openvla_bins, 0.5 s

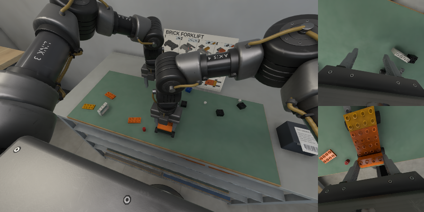R 28 84 558, 0 62 79, 95 24 -19, 63. L -27 -105 700, 0 62 78, 96 21 -17, 70. Base. Head 19 52. Camera 584, 0 -62 -78

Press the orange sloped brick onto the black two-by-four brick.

128 134 136 126 128 128 122 128 128 128 128 128 128 163 128 128 128 128 128
